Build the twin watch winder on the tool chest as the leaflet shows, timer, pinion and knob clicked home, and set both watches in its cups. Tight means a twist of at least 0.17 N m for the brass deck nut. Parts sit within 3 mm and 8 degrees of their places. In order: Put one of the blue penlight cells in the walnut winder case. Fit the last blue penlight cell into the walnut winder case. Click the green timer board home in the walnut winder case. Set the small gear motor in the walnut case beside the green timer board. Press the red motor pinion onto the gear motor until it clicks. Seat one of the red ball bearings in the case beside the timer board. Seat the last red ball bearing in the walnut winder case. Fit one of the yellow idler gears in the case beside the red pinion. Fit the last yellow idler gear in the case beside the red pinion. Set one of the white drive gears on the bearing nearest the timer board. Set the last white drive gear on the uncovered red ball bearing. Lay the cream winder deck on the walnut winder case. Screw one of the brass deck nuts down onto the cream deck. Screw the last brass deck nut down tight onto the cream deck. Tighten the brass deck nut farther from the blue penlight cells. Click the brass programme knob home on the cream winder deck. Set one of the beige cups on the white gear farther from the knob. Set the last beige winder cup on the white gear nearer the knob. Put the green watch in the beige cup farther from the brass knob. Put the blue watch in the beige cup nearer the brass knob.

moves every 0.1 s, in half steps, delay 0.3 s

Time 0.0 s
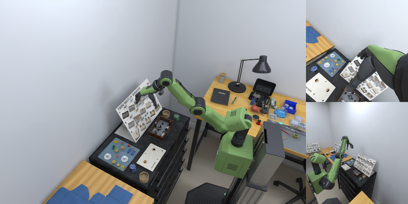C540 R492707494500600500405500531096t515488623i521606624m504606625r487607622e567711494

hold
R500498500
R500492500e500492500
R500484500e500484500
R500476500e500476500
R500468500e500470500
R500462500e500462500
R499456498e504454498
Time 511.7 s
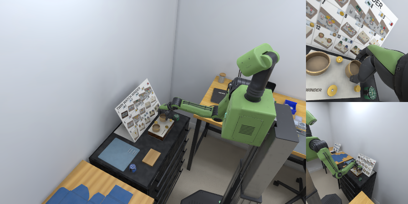C540 R522790552500600500434500576051t515512625i524578625m507578625r490542556e610744513

R500504500
R500508500
hold
hold
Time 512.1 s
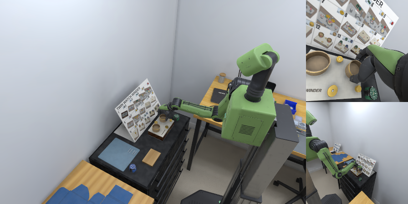C540 R522791553499600500435500576051t515512625i524578625m507578625r490542556e610744513

Rt500510499i499496500m500495499r500501500
Rt500503500i500499500m500498500
Rt500499500i500501500m500501500r500499500
Rt500498500i500502500m500502500r500499500
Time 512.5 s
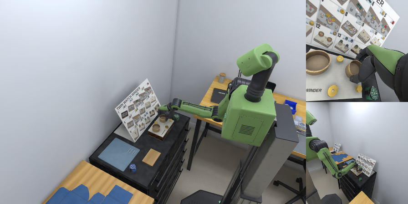C540 R522792553499600500435500576051t515512625i524578625m507578625r490542556e610744513

Rt500497500i500503500m500503500
Rt500496500i500504500m500504500
Rt500494500i500508500m500508500r500499504
Rt500497500r500499506
Rr500500507
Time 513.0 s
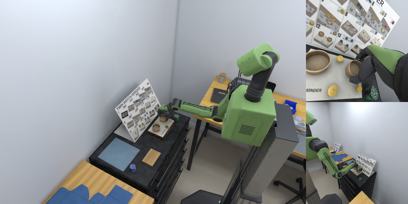C540 R522792553499600500435500576057t515509625i524581626m507581626r490542556e610744513

Rr500499506
hold
Rr500499503
R500496500
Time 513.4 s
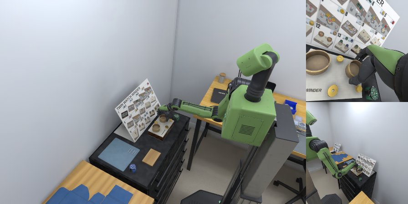C540 R522792553499600500435500576068t515505625i524588626m507588626r490541562e610744513

R500486500500502500500
R500474500
R500466500501504498500
R498464499500506500500
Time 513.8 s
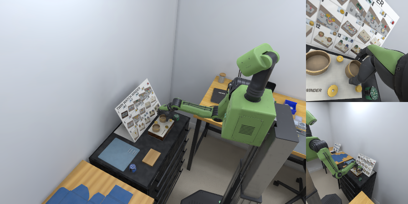C540 R522791553499600500435500576068t515505625i524588626m507588626r490540566e610744513

R498478499
R500492500
hold
hold
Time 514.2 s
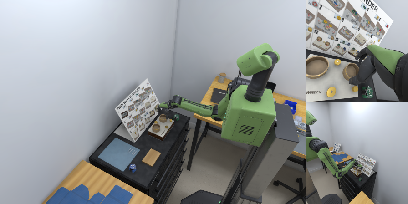C540 R522785553499600500437500578068t515505625i524588626m507588626r490540566e610743515

hold
B500500497
B500500493
B500500493
hold
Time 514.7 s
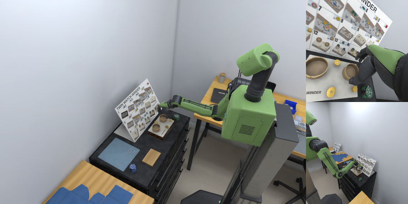C540 R522784553499600500437500578068t515505625i524588626m507588626r490540566e610743515

hold
hold
R518506509500506500500t500504500i500496500m500495500
R542512521503510500500
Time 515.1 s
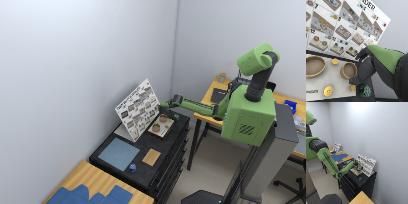C540 R524784554499600500438500579068t515505625i524588626m507588626r490540566e611743515

R566518532503516500500i500496500m500495500
R580520538503520500500t500503500i500497500
R583524540503522500500m500498500
R578526540503520500500m500499500
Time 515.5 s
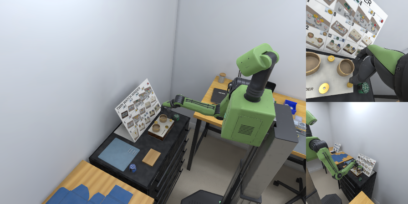C540 R532787558499600501444499583060t515509625i524584626m507584626r490540566e618742518

R559528529501514498500t500502500i499498500m500498500
R536528519500508500500t500507500i499496500m500496499r500501498
R518518509500504500500t500501500i500501500m500500499r500501500
Ri500502500m500502500
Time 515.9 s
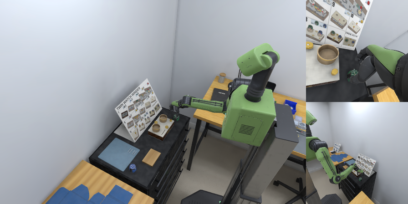C540 R547791565500600503455498589057t515510625i524582626m507582626r490540566e629739522

Rr500500501
hold
R499502502
R499516502498500499500
R500530500497498500500
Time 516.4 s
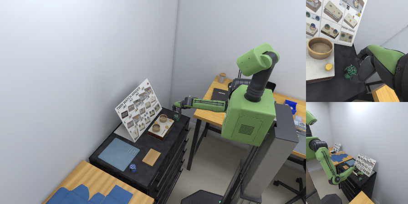C540 R550795567500600502457498590055t515512625i523582626m507582625r490541566e632737523

R498534499497498500500
R500530500497498500500
R500516500
hold
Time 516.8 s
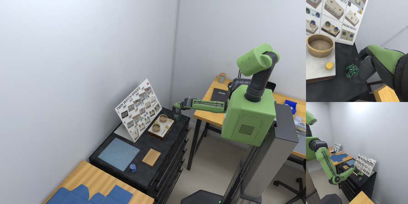C540 R550800567500600501457499590056t515512625i523583626m507582625r490541566e631739521

hold
Rt500504500i500496500m500496500
Rt500505500i500495500m500495500
Ri500495500m500495500
Rt500504500i500495500m500495500
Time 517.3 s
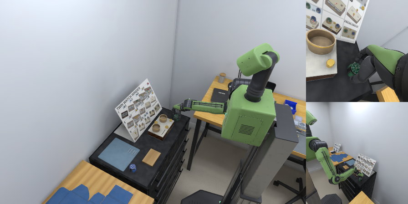C540 R550802567500600500456500590054t515512625i523582626m507582625r490541566e630739521

Rt500504500i500495500m500495500
Rt500504500i500495500m500495500
Rt499505500i500494500m500495500
Rt499505500i500499500m500495500
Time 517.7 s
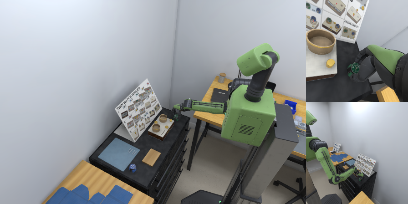C540 R550802567500600500456500590042t516518625i523575626m507575625r490541566e630739521

Rt500500499m500495500
Rm500494500
Rt500506499i500495499m500498499
Rt500512498i500494499m500497498r500500498
Rt500513498r500500497
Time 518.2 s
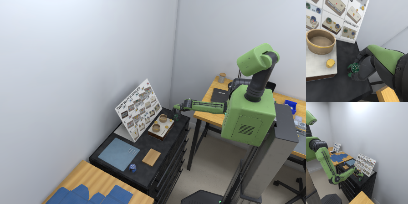C540 R550802567500600500456500590037t515520625i524574626m507570626r490541566e630739521

Rt501511498
Ri499495499r500500497
Rt501509499r500500497
Rm499496499
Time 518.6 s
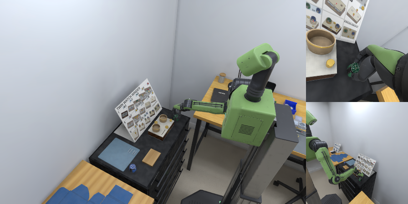C540 R550802567500600500456500590034t514521624i524572625m507570625r490541564e630739521

R500498500r500500497
R500486500500502500500
R500470500500506500500
R500452500500512500500r500501498
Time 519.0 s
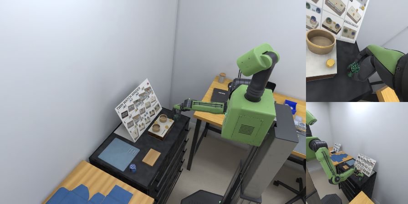C540 R550802567500600500456500590034t514521624i523572625m506570625r490541561e630739521

R498436499501516498500
R498424499501520498500t501510498i500495499m500495498r500501498
R498420499503524500500t502511498r500501499
R498428499503522500500t502512498i500494499m500494498r500501499
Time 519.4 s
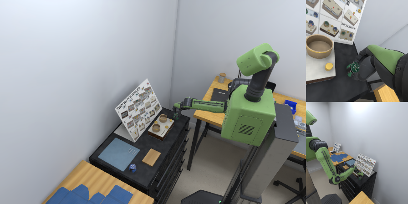C540 R550795567500600501462499593033t515522624i523571625m506570625r490541558e631737523

R498446499501516498500t501512498
R501470498501510498500i499494499
R500490500500504500500
hold
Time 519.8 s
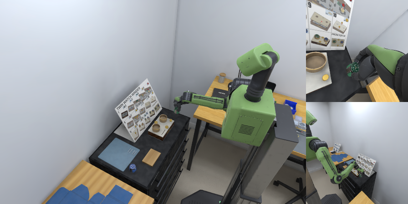C540 R550779567500600502477498597032t515522624i524571625m506569625r490543556e629735527

hold
B499500499
B493500492
B481500480
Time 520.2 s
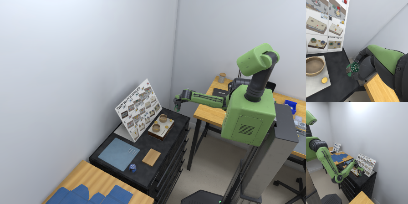C540 R550777567501600502480498598032t515523625i524571625m506569625r490543556e628735528

R507496498 B466501466
B454502454
B445503445
R508496496 B440503440
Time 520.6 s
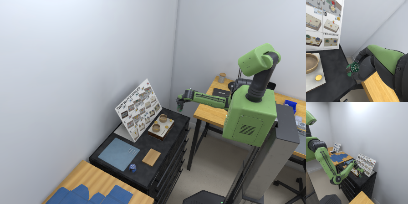C540 R559778568501600502483499599032t515523625i524571625m506569625r490543556e634735526

B437504438
B439503439
R498498499 B444503444
B453502453
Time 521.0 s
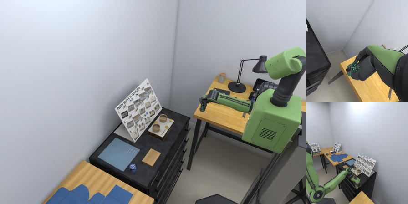C540 R612777567501600502503498600032t515523625i524571625m506569625r490543556e679735510

B462502463
B476501477
R491500503t499511498 B490501491
R488500505 B499500504
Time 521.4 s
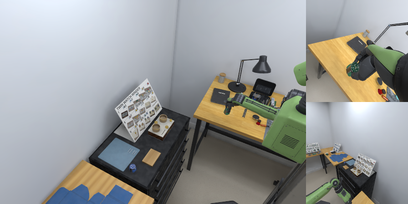C540 R652777558501600502517498598032t515523625i524571625m506569625r490543556e710735493

B501500514
B501500523
R501498496 B500500532
B500500540
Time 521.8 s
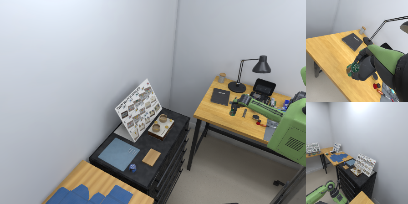C540 R652777557501600502517498599032t514522625i524571625m506569625r490543556e711735492

B500500549
Rt502512498m501495499 B500500557
B500500564
R498498499 B500500568
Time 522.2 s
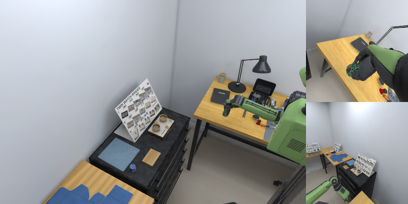C540 R636777554501600502506498600032t514522625i524570625m506569625r490543556e701735496

B500501573
R499498497 B500501578
R498498499500498500500 B500501581
R497500498 B500501582
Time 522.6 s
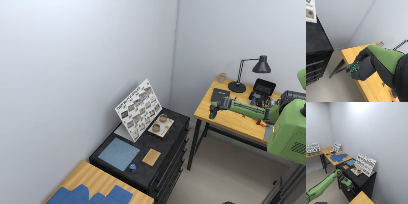C540 R607777544501600502486498599032t515523625i524571625m507569625r490543556e682735501

B500501583
B499501583
B499501581
B500501578
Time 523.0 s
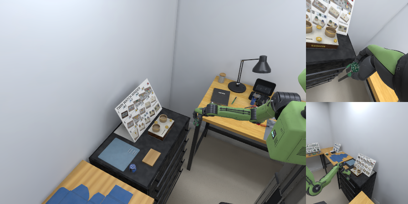C540 R575777525500600502461498592032t515523625i524571625m507569625r490543556e659735501

B500501574
R500498500 B500501569
B500501564
B500501557
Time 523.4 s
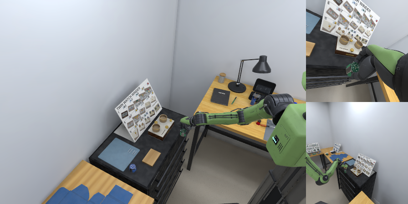C540 R550777500500600502441498581032t515523625i524571625m507569625r490543556e638735496

B499501548
B499501541
R503500501 B499501532
B500501524
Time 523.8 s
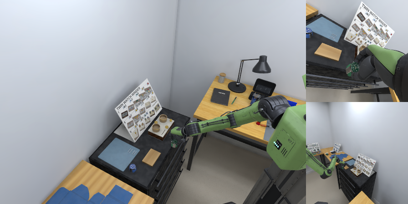C540 R536777478500600502428498569032t515523625i524571625m507569625r490543556e623735489

B500501514
R500498500500502500500 B501501505
B507501500
B518501499
